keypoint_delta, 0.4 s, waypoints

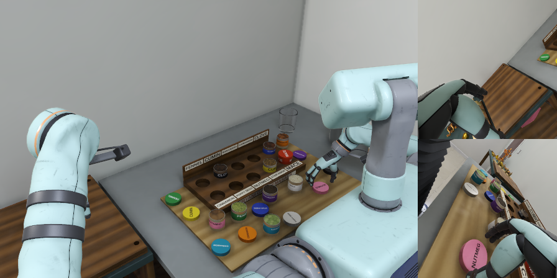R 374 765 967, -1 100 0, -99 -1 -17, 63, tips 12 2 104, 18 77 105, 3 77 105. L -247 426 499, 0 100 0, 60 0 -80, 81, tips 13 10 103, 18 -89 104, 3 -90 105. Base. Camera 810, -1 52 85, 100 2 0

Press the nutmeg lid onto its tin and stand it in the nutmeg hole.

R500504500496500499504500501t500502500i501499500m500498500 L500500500500500500500500500 B500500500
